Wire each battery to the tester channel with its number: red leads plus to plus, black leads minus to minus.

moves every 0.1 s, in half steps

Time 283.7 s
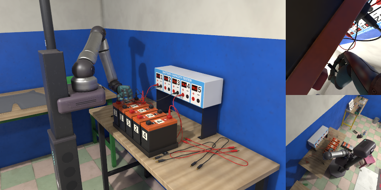C519 R469619574484507402599499484000t520536606i519555607m506545562r490543556l478542551e428527632

R499506497
hold
hold
R501496498
R501490498
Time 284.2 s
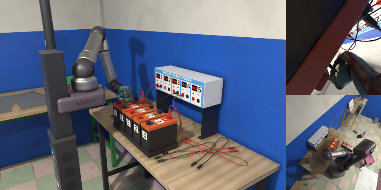C519 R469620574484507402599499484000t519536606i519556607m506545562r490543556l478542551e428528632

R501488498
R503490497
R505496498
R505502498
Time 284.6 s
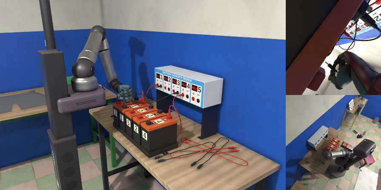C519 R470618574484507402599499484000t519536606i519556607m506545562r490543556l478542551e428526631

R504506500
R503510499
R501510498
R499508497
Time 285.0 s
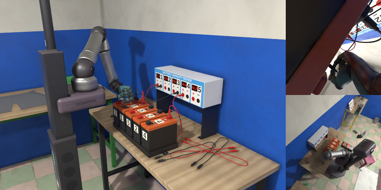C519 R470620574484507402599499484000t519536606i519556607m506545562r490543556l478542551e429528632

hold
hold
hold
R499498497
R499490497e490494498
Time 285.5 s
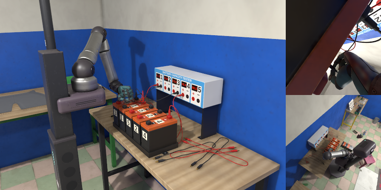C519 R470620574484507402599498484000t519536606i519556607m506545562r490543556l478542551e429528632

R499478497
R499464497
R499458497
R499460497
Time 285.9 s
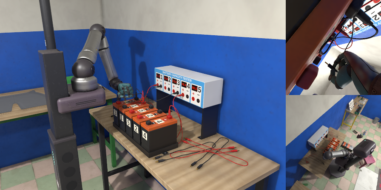C519 R470615575484507402599499484000t519536606i519556607m506545562r490543556l478542551e427524630

R499472497
hold
hold
hold
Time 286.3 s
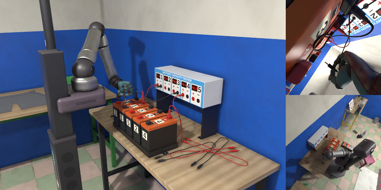C519 R470612575484507402599499484000t519536606i519556607m506545562r490543556l478542551e427521628

hold
Rt502521488i506478480
hold
R499502497499500502500
R494514500501498507500
R490524502503498512500
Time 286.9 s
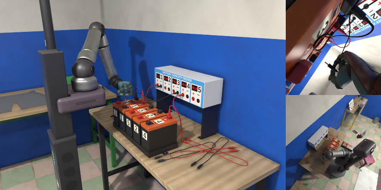C519 R470613575484507401599500484000t519536606i519556607m506545562r490543556l478542551e427521628

R493534501504498517500
R498536499504500517500
R501532498e511520511
R501524498501500507500
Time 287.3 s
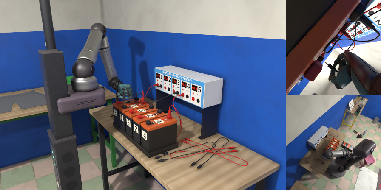C519 R469618575484507401599508485000t519536606i519556607m506545562r490543556l478542551e429523629

R499516497
hold
hold
hold
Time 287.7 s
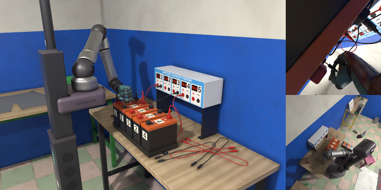C519 R469620575484507401598509485000t518536605i519556607m506545562r490543556l478542551e429525630

R501496498
R501490498
R500488496
R500488494
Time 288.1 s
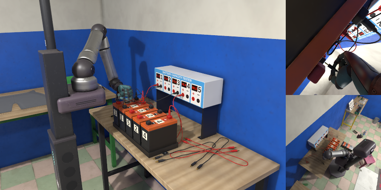C519 R469619575484507401598509485000t518536605i519556607m506545562r490543556l478542551e429524630

R501494492
R501500492
R500508494
R500512494
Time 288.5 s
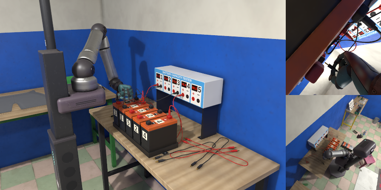C519 R470619574484507401598509485000t518536605i519556607m506545562r490543556l478542551e430524630

R500510496
hold
R499504497
R499502497
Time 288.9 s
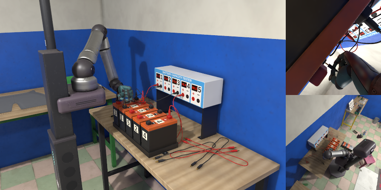C519 R470620574484507401598509485000t518536605i519556607m506545562r490543556l478542551e430525630

hold
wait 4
R500500496
hold
hold
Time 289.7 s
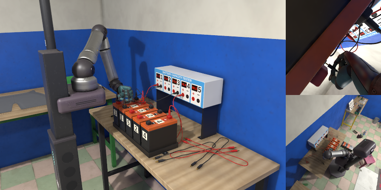C519 R470620574484507401598509485000t518536605i519556607m506545562r490543556l478542551e430525630

R499508497499500497500
R499518497
R496526498497500492500
R496530498496500490500
